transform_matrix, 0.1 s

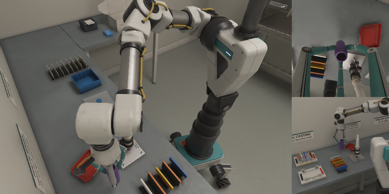R 567 249 121, 0 -1 -100, 8 -100 1, 31, tips 0 -20 198, 19 12 199, -20 12 199. Camera 529 512 732, -19 -68 -71, -96 26 1
matrix: 0.997 0.080 -0.001 0.567 0.080 -0.997 -0.006 0.249 -0.002 0.006 -1.000 0.121; gripper: 0.031; thumb: 0.000 -0.020 0.198; index: 0.019 0.012 0.199; middle: -0.020 0.012 0.199

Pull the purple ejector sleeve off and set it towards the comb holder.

matrix: 0.999 0.040 0.007 0.569 0.040 -0.999 0.000 0.254 0.007 0.001 -1.000 0.070; gripper: 0.016; thumb: 0.000 0.008 0.188; index: -0.020 -0.013 0.178; middle: 0.022 -0.011 0.178
